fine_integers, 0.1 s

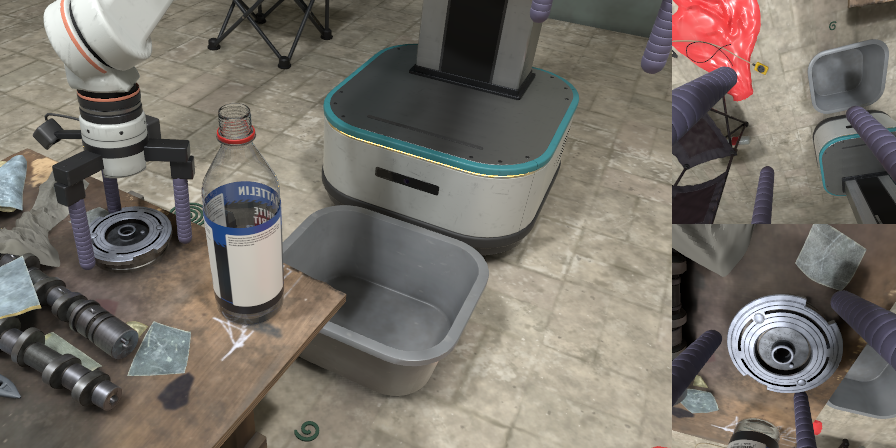R 836 -137 404, 10 2 -99, -50 -86 -6, 116. L 674 321 704, 0 0 -100, 0 -100 0, 116. Camera 1233 349 890, -69 -36 -63, -48 88 3
83558,-13654,40378,-29902,8034,-1470,11600,67418,32104,70355,31408,-6,-32,11600

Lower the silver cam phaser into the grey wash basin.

83511,-13734,40349,-29899,8034,-1476,9172,67421,32102,70354,31416,-6,-14,11600
